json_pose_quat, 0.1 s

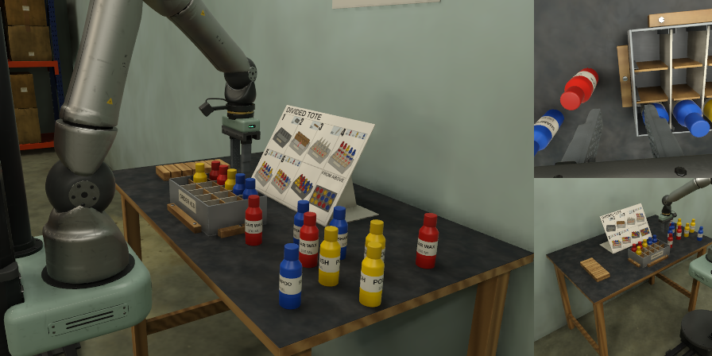R 432 131 179, 0 0 -100, -1 100 0, 42. Base. Camera -97 -867 482, 50 82 -28, 86 -52 1
{"arm": {"position": [0.432, 0.131, 0.179], "rotation": [0.001, -0.003, 1.000, 0.002], "gripper": 0.042}, "base": [0.000, 0.000, 0.000]}

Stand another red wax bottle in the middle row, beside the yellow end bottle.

{"arm": {"position": [0.432, 0.085, 0.172], "rotation": [0.000, -0.002, 1.000, 0.000]}}
